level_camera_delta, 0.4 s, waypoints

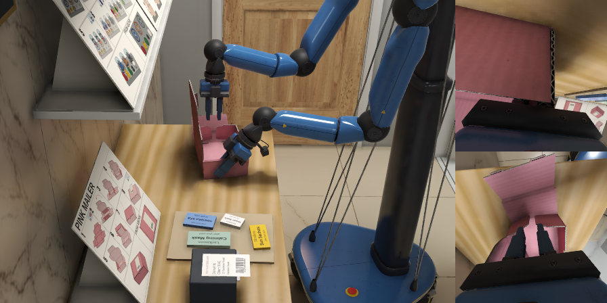R -40 966 1756, -3 99 -17, 99 5 11, 26. L -20 1036 1525, -62 77 -12, 18 0 -98, 13. Base. Camera 1061, 0 53 85, 100 -1 0

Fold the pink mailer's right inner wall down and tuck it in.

R488488539477553505518 L499514500500500501496 B500500500
